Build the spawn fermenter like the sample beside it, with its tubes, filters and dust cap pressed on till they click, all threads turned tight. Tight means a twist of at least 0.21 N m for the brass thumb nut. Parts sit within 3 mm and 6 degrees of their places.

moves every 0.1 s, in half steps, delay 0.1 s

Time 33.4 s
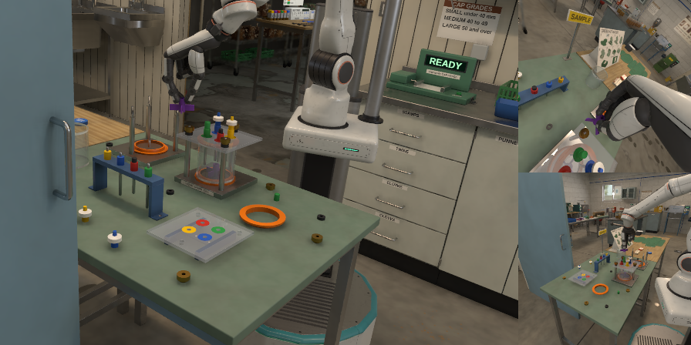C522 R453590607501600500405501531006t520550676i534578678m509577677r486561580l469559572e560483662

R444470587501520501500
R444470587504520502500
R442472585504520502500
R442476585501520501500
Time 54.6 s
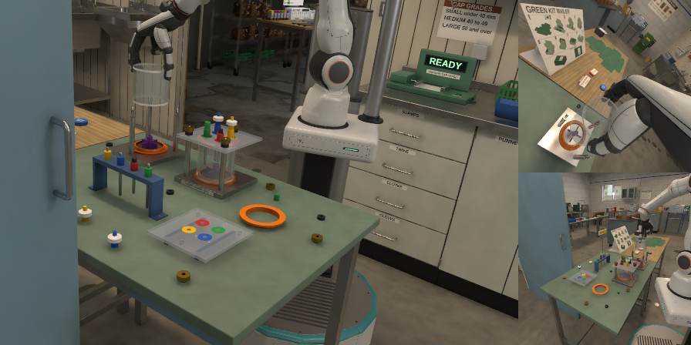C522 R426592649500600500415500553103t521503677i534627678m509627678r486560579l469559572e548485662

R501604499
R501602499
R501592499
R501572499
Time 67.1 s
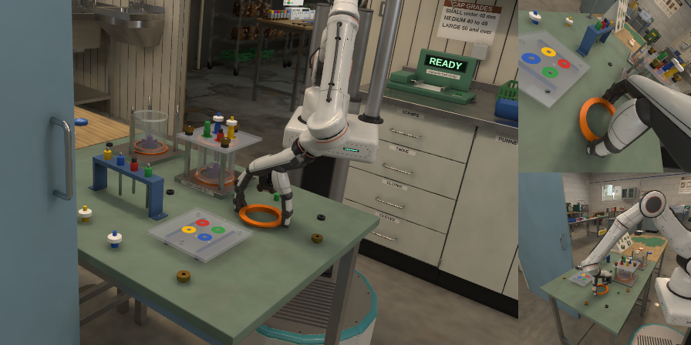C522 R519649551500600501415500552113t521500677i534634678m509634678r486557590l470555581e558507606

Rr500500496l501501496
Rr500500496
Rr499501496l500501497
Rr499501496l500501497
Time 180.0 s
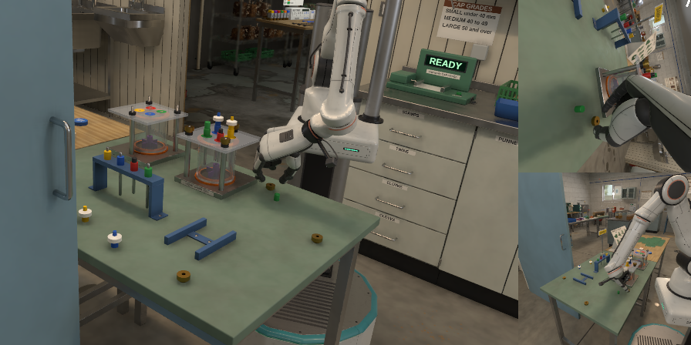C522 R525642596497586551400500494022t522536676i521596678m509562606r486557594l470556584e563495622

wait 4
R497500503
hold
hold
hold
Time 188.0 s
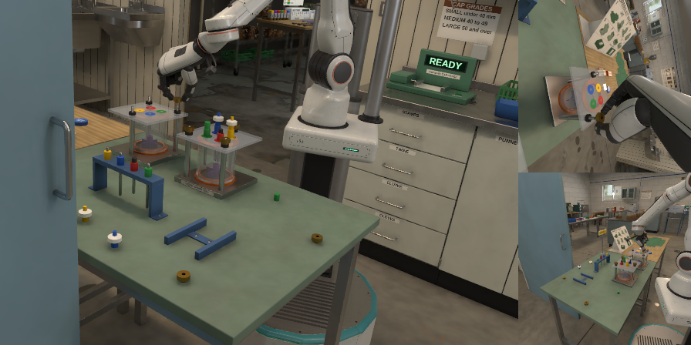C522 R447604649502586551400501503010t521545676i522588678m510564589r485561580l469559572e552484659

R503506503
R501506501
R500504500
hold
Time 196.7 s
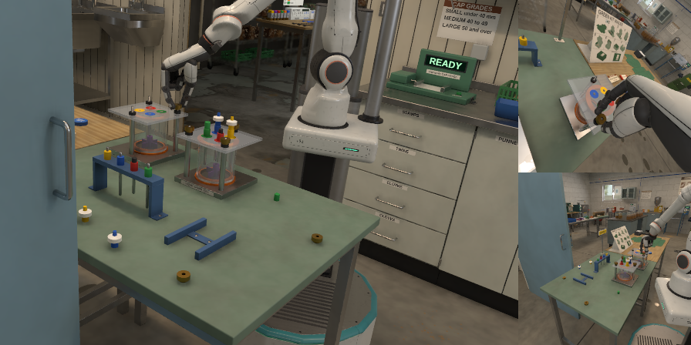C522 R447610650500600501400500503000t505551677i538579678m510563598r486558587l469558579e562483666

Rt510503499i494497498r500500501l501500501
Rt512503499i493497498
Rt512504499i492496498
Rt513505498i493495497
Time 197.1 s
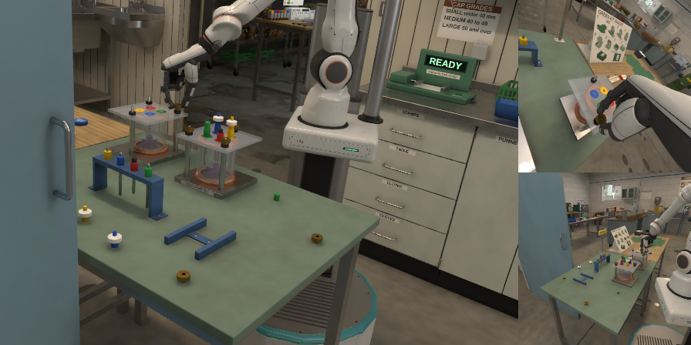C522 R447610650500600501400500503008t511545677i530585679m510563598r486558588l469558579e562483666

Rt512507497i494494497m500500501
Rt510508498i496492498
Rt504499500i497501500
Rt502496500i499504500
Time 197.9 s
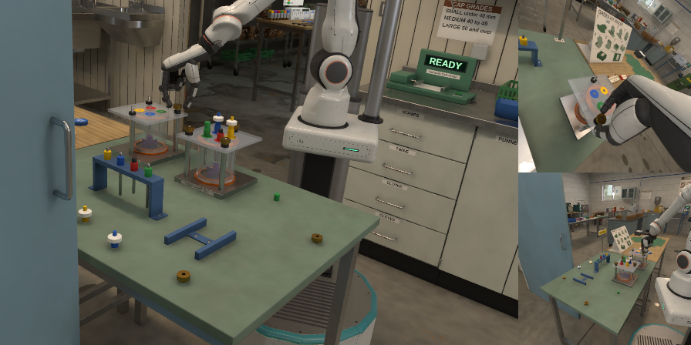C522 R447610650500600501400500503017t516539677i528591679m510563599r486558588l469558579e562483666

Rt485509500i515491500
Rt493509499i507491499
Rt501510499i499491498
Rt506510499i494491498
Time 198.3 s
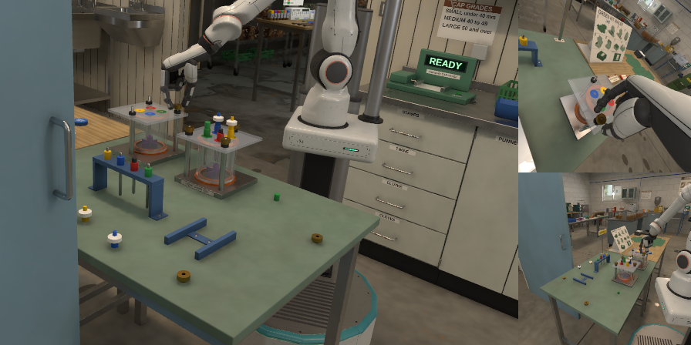C522 R447610650500600501400500503001t503550676i541580678m510563599r486558588l469558579e562483666

Rt508506500
Ri496495499
Rt508504499i496496498
Rt509503499i494496498
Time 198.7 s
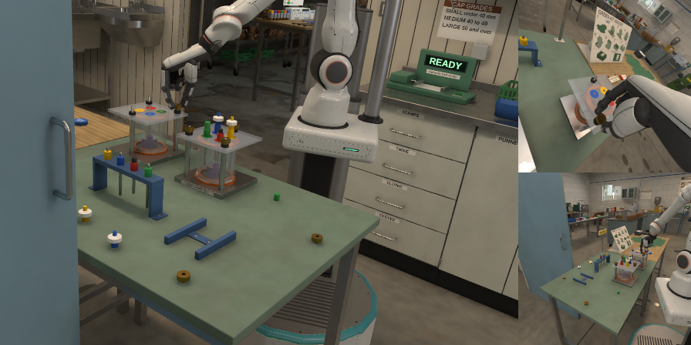C522 R447610650500600501400500503000t505550677i538580678m510563599r486558588l469558579e562483666

Rt511503499i493497498
Rt512504499i492496498
Rt513505498i493495497
Rt511506498i493494497
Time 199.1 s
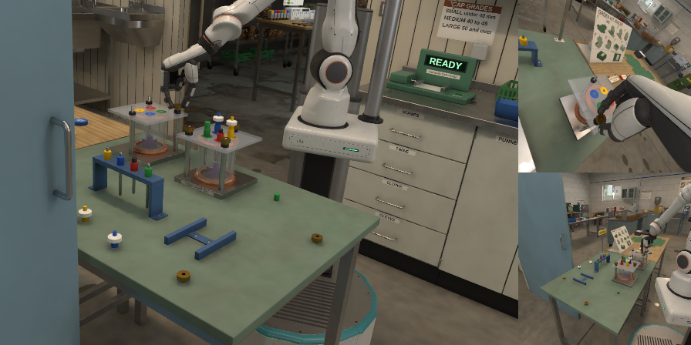C522 R447610650500600501400500503008t512545677i530585679m510563599r486558588l469558579e562483666

Rt510507498i495493498
Rt505499500i496501500
Rt503497500i498503500
Rt501495500i499505500
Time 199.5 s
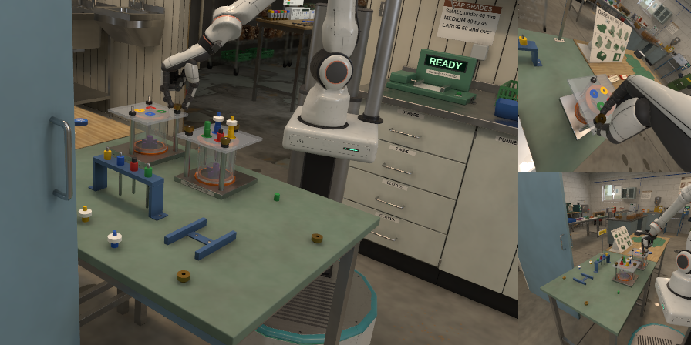C522 R447610650500600501400500503013t521542677i522588679m510563599r486558588l469558579e562483666

Rt498496500i502504500
Rt491499500i509501500
Rt485505500i515496500
Rt483509500i516492500
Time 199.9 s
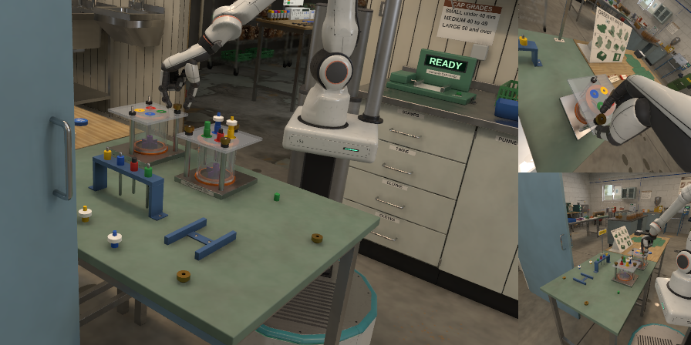C522 R447610650500600501400500503016t512540677i532590679m510563599r486558588l469558579e562483666

Rt489510500i510491500
Rt498509499i502491499
Rt505509499i496491498
Rt508509499i495491498
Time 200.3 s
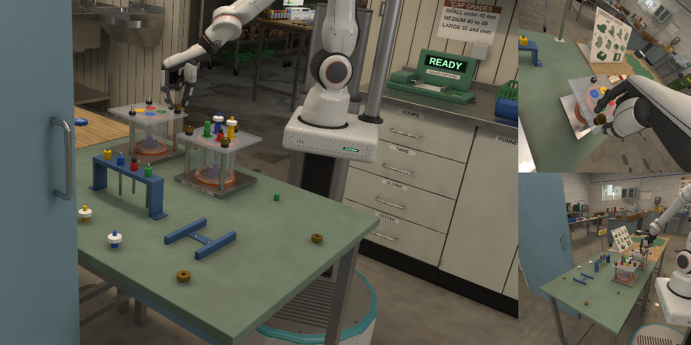C522 R447610650500600501400500503000t503551676i540579678m510563599r486558588l469558579e562483666

Rt508505500i496495499
Rt508504500i496496498
Rt509503500i495496498
Rt510503499i493497498
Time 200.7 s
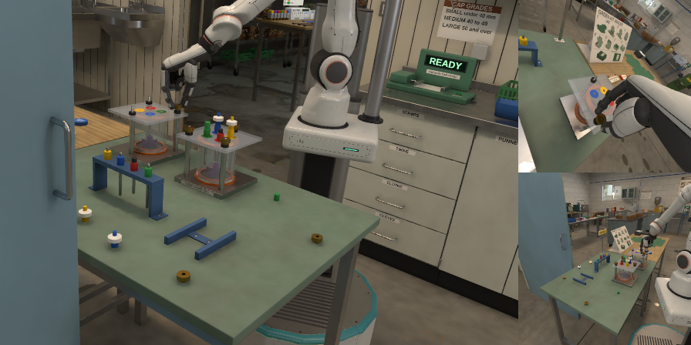C522 R447610650500600501400500503001t506549677i537581678m510563599r486558588l469558579e562483666

Rt512503498i493496497
Rt512504498i492496497
Rt512505498i493495498
Rt511507498i494494498
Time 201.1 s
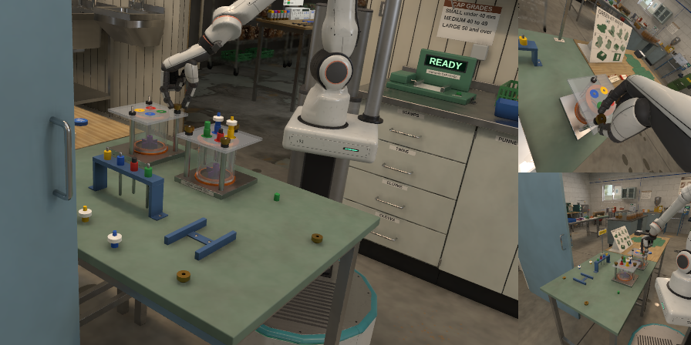C522 R447610650500600501400500503008t514545677i528586678m510563599r486558588l469558579e562483666

Rt509508498i496493498
Rt504498500i497502500
Rt502495500i499505500
Rt500495500
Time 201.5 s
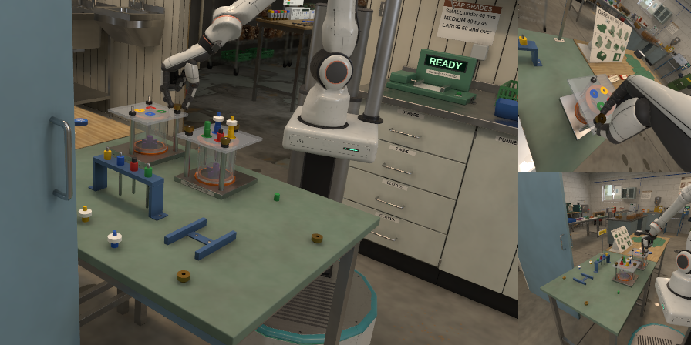C522 R447610650500600501400500503014t521541677i522589678m510563599r486558588l469558579e562483666

R501500499t494498500i506503500
Rt487502500i513498500
Rt483508500i517493500
Rt485509500i513491500
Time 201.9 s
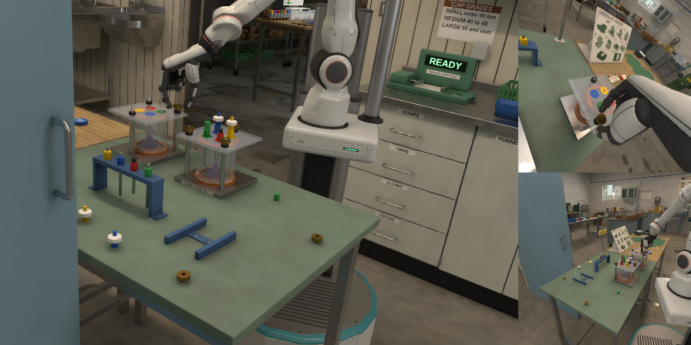C522 R447610650500600501400500503016t511540677i532590679m510563599r486558588l469558579e562483666

Rt494509499i505491499
Rt503509499i498491498
Rt508510499i494491498
Rt508505500
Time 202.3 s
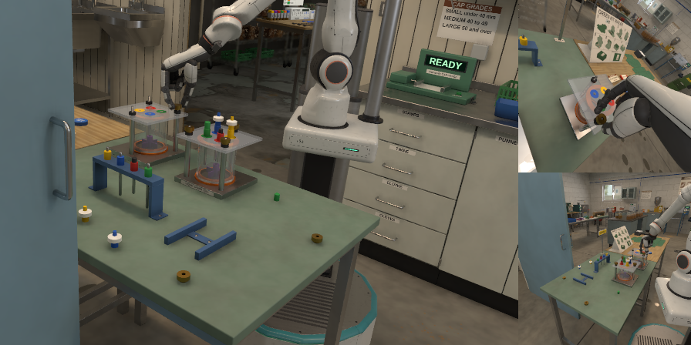C522 R447610650500600501400500503000t504551676i539579678m510563599r486558588l469558579e562483666

Rt508504500i496496499
Rt509503499i496496498
Rt509503499i494497498
Rt510503499i493497498
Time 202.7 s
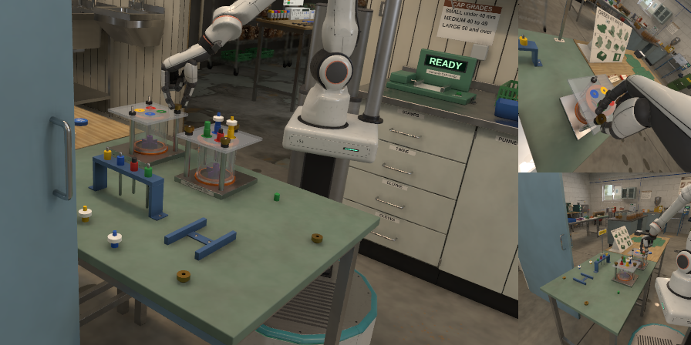C522 R447610650500600501400500503003t507548676i535582678m510563599r486558588l469558579e562483666

Rt512504499i493496498
Rt512505498i493495497
Rt511506498i493494498
Rt510507498i495493498
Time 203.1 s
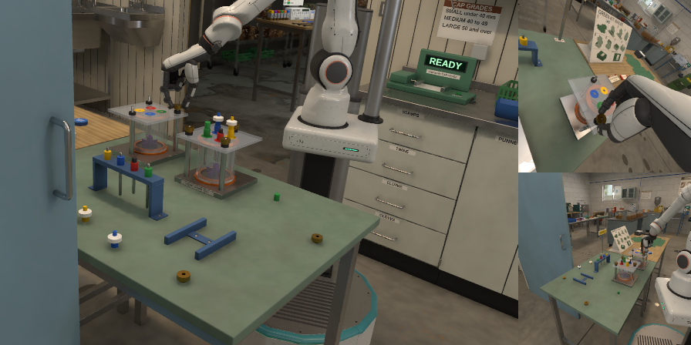C522 R447610650500600501400500503010t516544677i526587678m510563599r486558588l469558579e562483666

Rt505499500i496501500
Rt503497500i499503500
Rt501495500i499505500
Rt497497500i504503500
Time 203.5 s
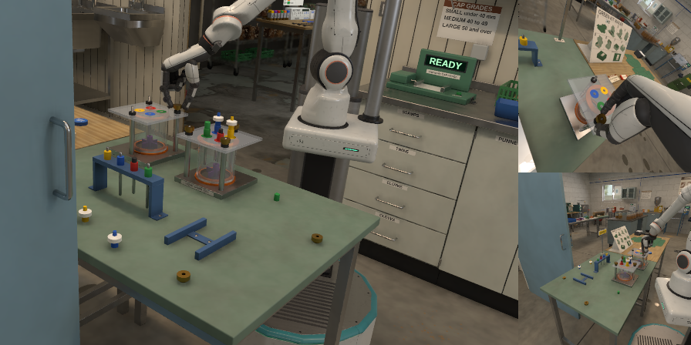C522 R447610650500600501400500503015t521540677i522590679m510563599r486558588l469558579e562483666

Rt489500500i510500500
Rt484505500i516495500
Rt484509500i515492500
Rt491509499i508491499
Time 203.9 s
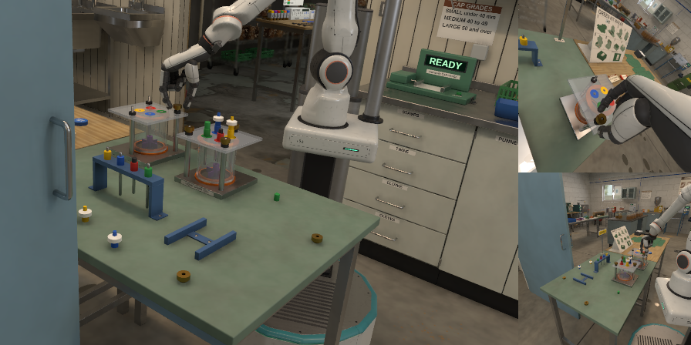C522 R447610650500600501400500503011t505543677i539587679m510563599r486558588l469558579e562483666

Rt499509499i500491498
Rt506510499i495491498
Rt508509499i495492498
Rt507505500i496495499
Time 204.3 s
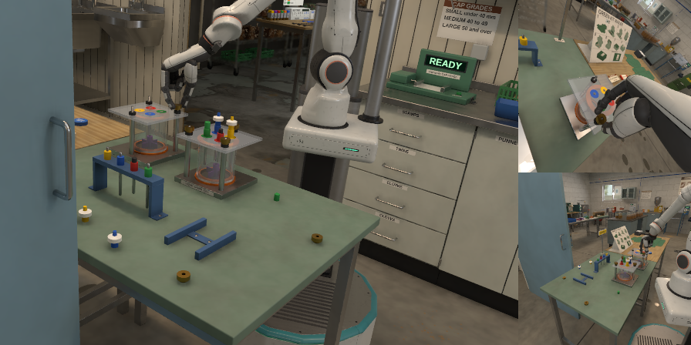C522 R447610650500600501400500503000t504551676i538579678m510563599r486558588l469558579e562483666

Rt508503500i496496499
R500500500t509503499i495497498
Rt511503499i494497498
Rt512503499i493497498
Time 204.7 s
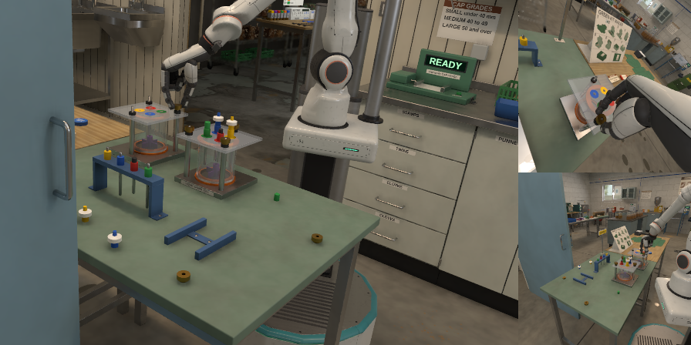C522 R447610650500600501400500503003t507548676i535582678m510563599r486558588l469558579e562483666

Rt512504499i492496498
Rt512506498i493495498
Rt510507498i494493498
Rt509508498
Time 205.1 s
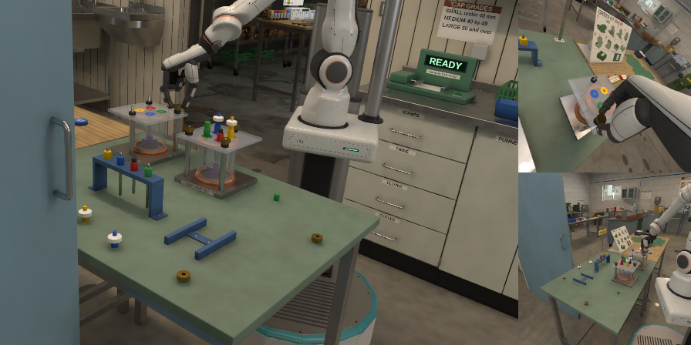C522 R447610650500600501400500503010t518543677i524587679m510563599r486558588l469558579e562483666

Rt504498500i498502500
Rt502495499i499505499
Rt499496499i501505499
Rt492498500i507502500
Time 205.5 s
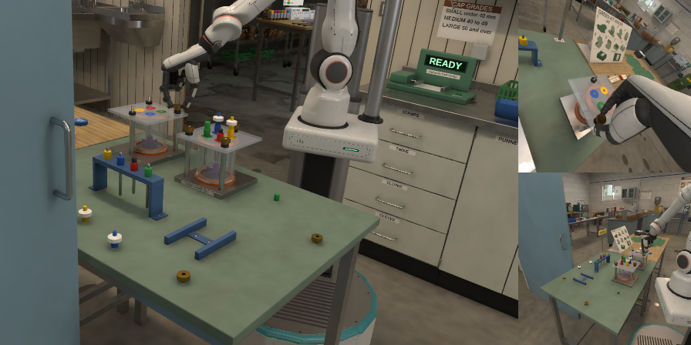C522 R447610650500600501400500503017t521539676i522591678m510563599r486558588l469558579e562483666

Rt485503500i514497500
Rt483508500i516492500
Rt488510500i512491500
Rt497509500i504492500
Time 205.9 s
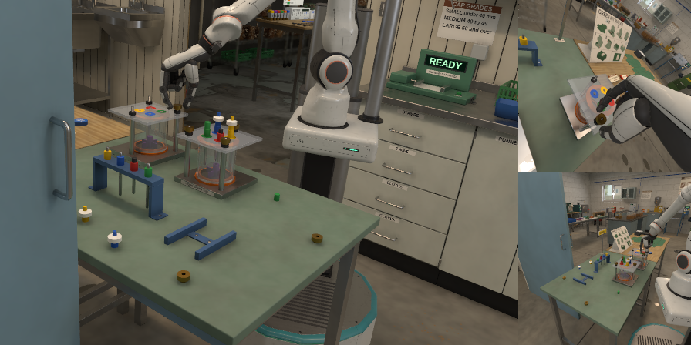C522 R447610650500600501400500503007t502545677i540585678m510563599r486558588l469558579e562483666

Rt504510500i497491499
Rt507509499i494491498
Rt507505500i495494498
Rt508504499i496496498
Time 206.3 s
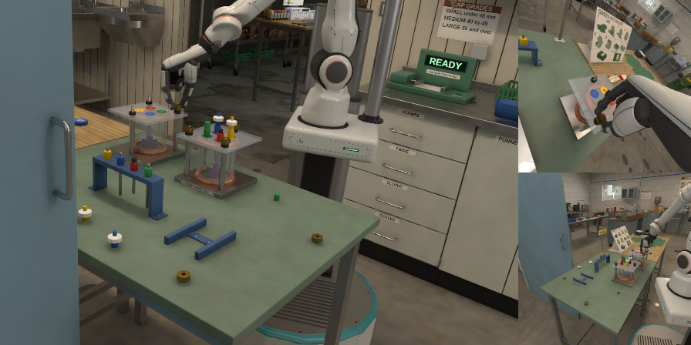C522 R447610650500600501400500503000t504551677i538579678m510563599r486558588l469558579e562483666

Rt509503499i496496498
Rt510503499i495497498
Rt511503499i493497498
Rt512504499i492496498
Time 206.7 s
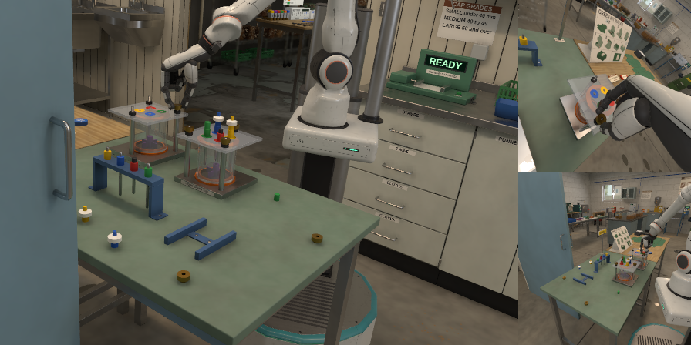C522 R447610650500600501400500503005t509547677i533583678m510563599r486558588l469558579e562483666

Rt512505498i492495497
Rt511507498i493494498
Rt510508498
Rt505499500i497501500
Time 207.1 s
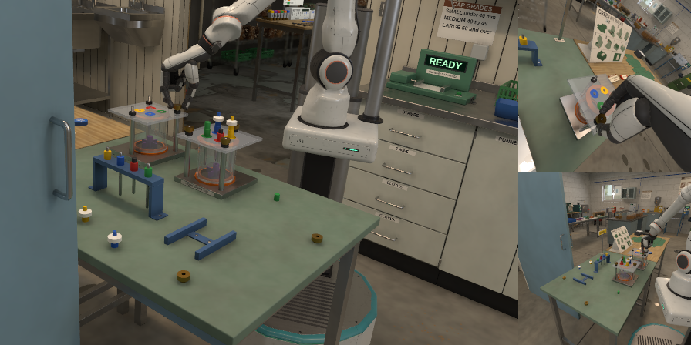C522 R447610650500600501400500503011t519543677i523587679m510563599r486558588l469558579e562483666

Rt502496500i499504500
Rt501495499i500504499
Rt496497500i505503500
Rt488501500i511499500
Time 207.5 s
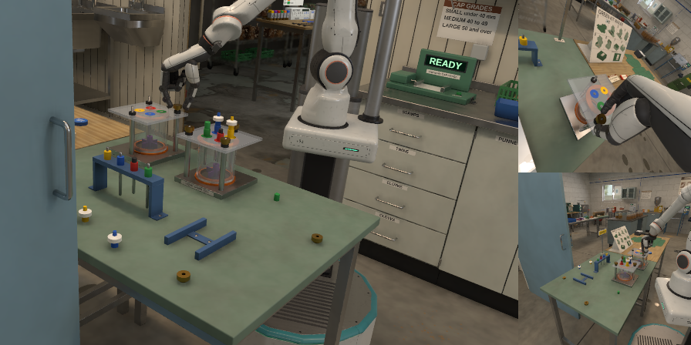C522 R447610650500600501400500503018t520538676i524591678m510563599r486558588l469558579e562483666

Rt483507500i516494500
Rt484510500i514491500
Rt493509500i507492500
Rt501509500i499491499
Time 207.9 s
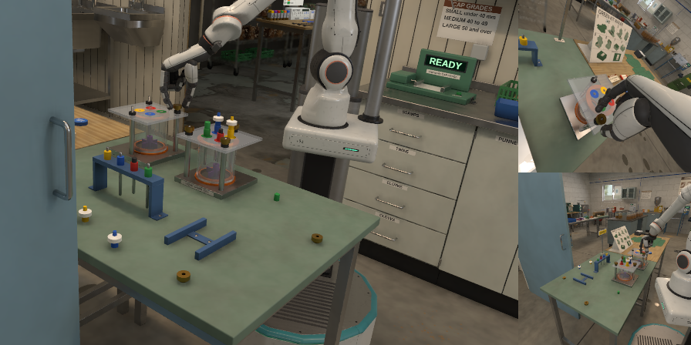C522 R447610650500600501400500503005t501547677i541583679m510563599r486558588l469558579e562483666

Rt507510499i495491498
Rt508506499i495493498
Rt508504499
Ri496496498
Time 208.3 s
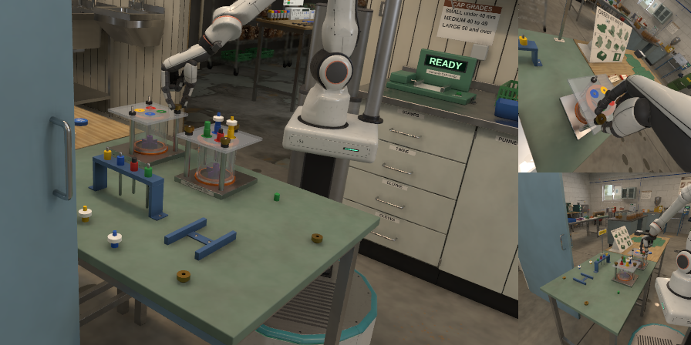C522 R447610650500600501400500503000t505551676i538579678m510563599r486558588l469558579e562483666

Rt509503499i495497498
Rt510503499i493497498
Rt512503499i492497498
Rt513505499i492496498
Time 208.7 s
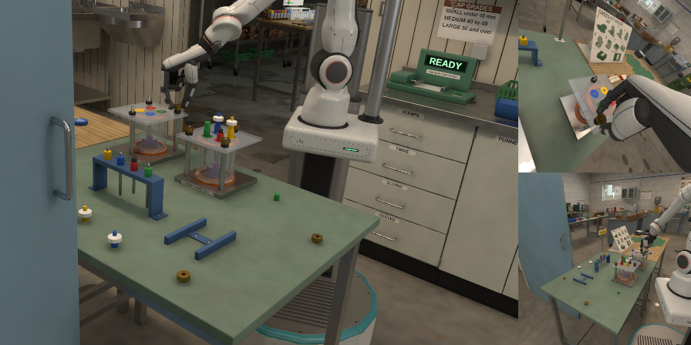C522 R447610650500600501400500503007t510546677i531584679m510563599r486558588l469558579e562483666

Rt512506498i493494497
Rt511508498i495493498
Rt505499500i496501500
Rt503497500i499503500
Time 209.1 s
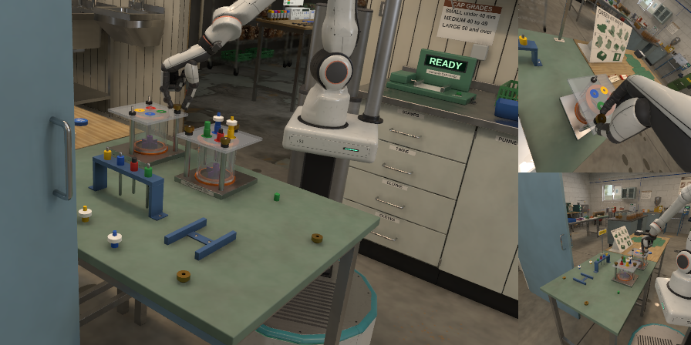C522 R447610650500600501400500503011t520543677i523588679m510563599r486558588l469558579e562483666

Rt501495499i499505499
Rt498496499i502503499
Rt491499500i508501500
Rt485505500i515496500
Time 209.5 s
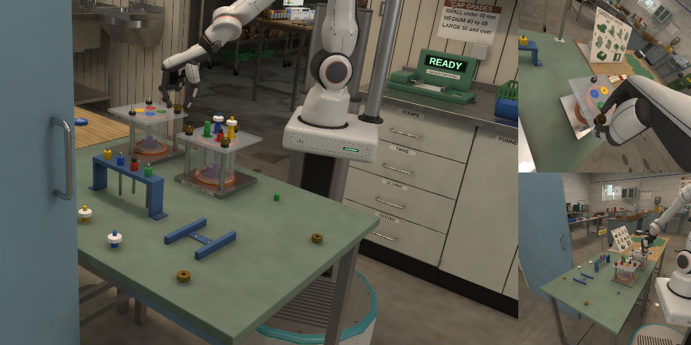C522 R447610650500600501400500503018t518538676i526592678m510563599r486558588l469558579e562483666

Rt483509500i516492500
Rt489510500i510491500
Rt498509500i502491500
Rt505509500i496491499
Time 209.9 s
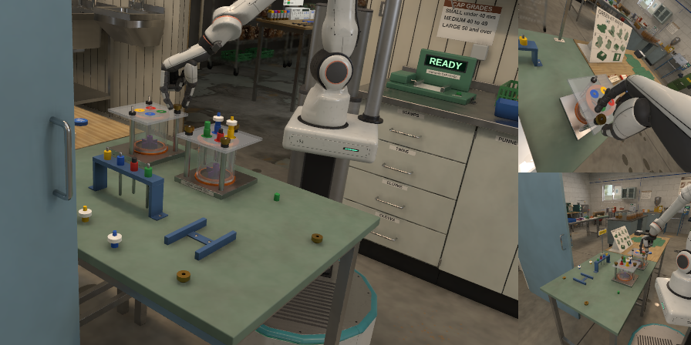C522 R447610650500600501400500503004t501548677i541583678m510563599r486558588l469558579e562483666

Rt508509499i495491498
Rt508505500i496495498
Rt508504499i496496498
Rt509503499i495496498
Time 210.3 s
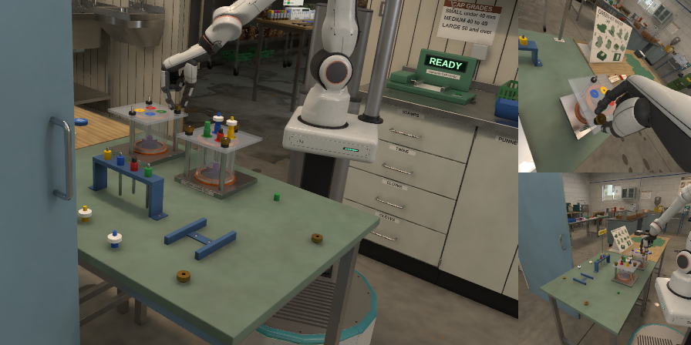C522 R447610650500600501400500503000t505551677i538580678m510563599r486558588l469558579e562483666

Rt511503499i494497498
Rt512503499i493496498
Rt512504498i492496497
Rt512506498i492495497
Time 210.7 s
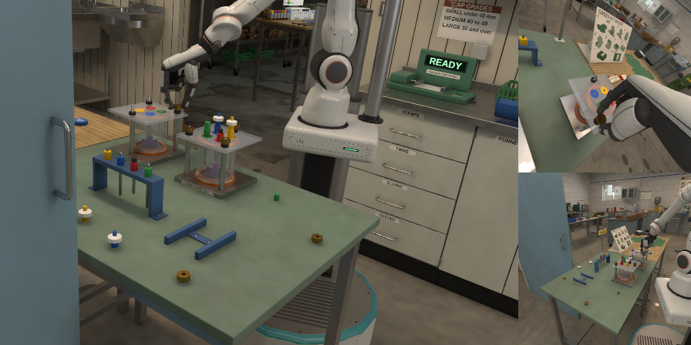C522 R447610650500600501400500503008t513545677i530585679m510563599r486558588l469558579e562483666

Rt511507498i494493498
R501498499t509508498i496493498
Rt504498500i498502500
Rt502495500i499505500
